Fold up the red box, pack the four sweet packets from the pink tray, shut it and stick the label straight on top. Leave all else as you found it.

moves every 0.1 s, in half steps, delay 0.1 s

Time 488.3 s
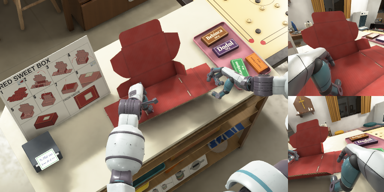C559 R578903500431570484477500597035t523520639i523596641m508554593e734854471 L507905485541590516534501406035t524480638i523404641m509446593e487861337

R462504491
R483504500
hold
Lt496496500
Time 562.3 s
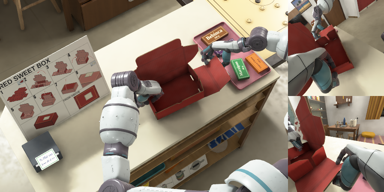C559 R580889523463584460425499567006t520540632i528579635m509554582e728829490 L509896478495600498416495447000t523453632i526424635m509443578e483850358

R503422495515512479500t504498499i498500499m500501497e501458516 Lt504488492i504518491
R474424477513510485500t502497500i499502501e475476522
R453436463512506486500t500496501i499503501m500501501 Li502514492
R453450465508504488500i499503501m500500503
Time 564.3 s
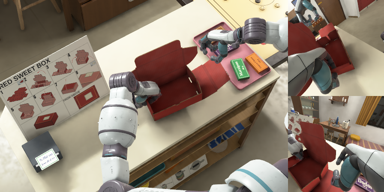C559 R569859509476595479438502578012t524535633i526581635m509554592e712824499 L507896476495600498416495446000t522456632i527429634m509443577e482850357

R486502481
hold
hold
hold
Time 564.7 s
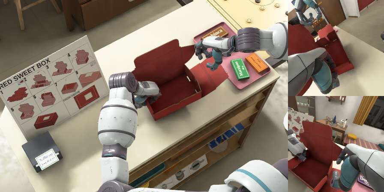C559 R566859505477595481441502581015t524533633i526583635m509554592e709825500 L507896476495600498416495446000t523456632i527429634m509443577e482850357

hold
L497502501500500500500
hold
hold
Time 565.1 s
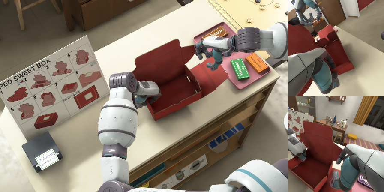C559 R566859505477596481441502581015t524533633i526583635m509554592e709825500 L506896476495600498416495446000t523455632i527429634m509443577e482850357

L500504500
Lt503483491i503514493
R496500495500502500500 L498504499
R488496479502508501500 L495508494
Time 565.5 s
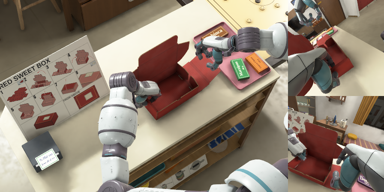C559 R566859505477596481441502581015t524533633i526583635m509554592e709825500 L506896477495600498416494446000t525454632i528429635m509443578e482850357

R474496460504514501500 L492510490498500496500
R455508452507516497500
R439524451505516493500 L495512497
R427536457503514492500e394534510
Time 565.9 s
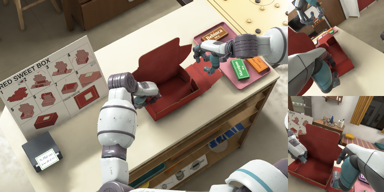C559 R560860498476596486448500586016t524533633i526583635m509554592e697830502 L506896476496600498416495446000t525454632i529430635m509443577e482850356

R423542464505514493500e392532506
R424544469505512493500e393532499
R430542471505512493500e404532495
R445532477503508495500e427524493
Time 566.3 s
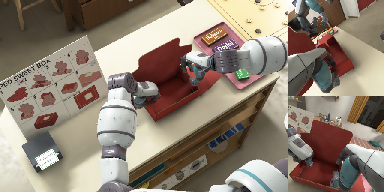C559 R545868491480597490456501590016t524533633i526583635m509554592e676837502 L506896476496600498416495446000t525454632i529430635m509443577e482850356

R463520487502506497500e453514494
R483512496
hold
hold
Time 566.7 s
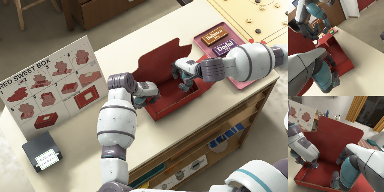C559 R539872488481598492460500592016t524533633i526583635m509554593e670838502 L506896476496600498416496446000t525454632i529430635m509443577e482850356

hold
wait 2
R497500501
R496500502
hold
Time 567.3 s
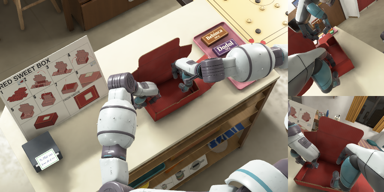C559 R539872488481598492460500592016t524533633i526583635m509554593e670838502 L506896476496600498416495446000t525454632i529430635m509443577e482850356

hold
hold
R493512500498498503500
R488524499497498508500
R481544499495496511500
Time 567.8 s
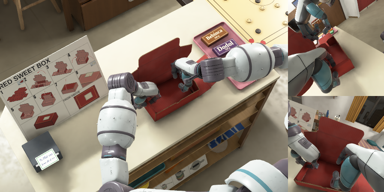C559 R538873488480598491459500591016t524533633i526583635m509554593e670840501 L506896476496600498416495446000t525454632i529430635m509443577e482850356

R476556500493492514500
R471564500490490518500e522536481
R470564498490492518500e522534481
R470564498490492518500e519536479
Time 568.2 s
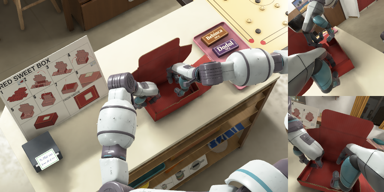C559 R533883487471595485454501589016t524533633i526583635m509554593e674847497 L506896476496600498416495446000t525454632i529430635m509443577e482850356

R471566497489492519500e519540476
R471568497489492519500e519540476
R470566498491492520500e514538476
R470562498492492519500 L497512498503498492500
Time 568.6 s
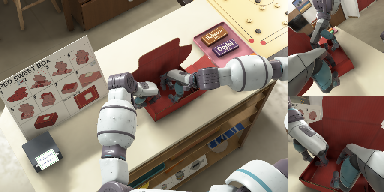C559 R527896486462589476449501586016t524533633i526583635m509554593e676854493 L506896476496600498416495446000t525454632i529430635m509443577e482850356

R472556495490492518500 L498512499509498484500
R471538490493496514500 L498512499513500475500t502484492
R469520486495498511500 L500514500515500471500
R470506484497500508500 L500514500516500470500
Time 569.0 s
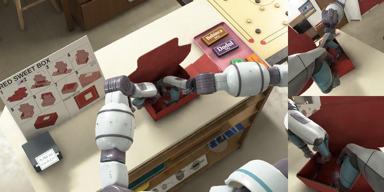C559 R520905484454583470445500584016t524533633i526583635m509554593e675860489 L506896476507600505416508446000t525455632i529430635m509443578e483854351

R471504482495500507500 L502516501518500471500
R472506481495502507500e480514491 L504518501514500476500t501484492i501514491
R471506482497502505500e480514491 L504518501508500481500
R474504485e481514489 L504518501504500488500
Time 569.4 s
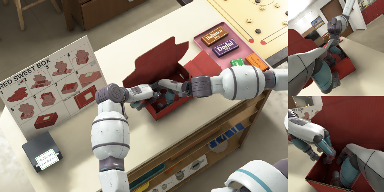C559 R515905481451581467445501584016t524533633i526583635m509554593e671862488 L506896476522596516419527448000t525456632i532430636m509442578e486858348

R477504487e482514490
R481502489501502503500e484510491
R481502489
R479502488
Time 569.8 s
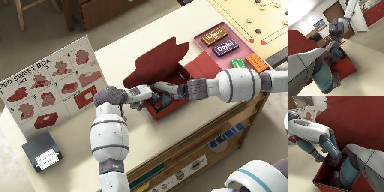C559 R510905478450580467445501584016t524533633i526583635m509554593e667864486 L507896476524596517420530448000t525456632i533431636m509442578e486859348

R481502489
R480500486
R479500485i499502502
hold
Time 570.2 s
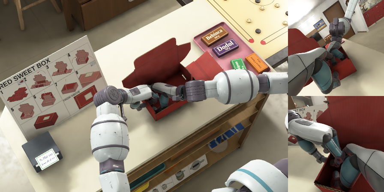C559 R509906477450580468447501585015t524533633i526583634m509554593e666865485 L506896476524595517420530447000t525457632i533432635m509443578e486859347

hold
Ri499502502
Ri499502503
Rt502499501
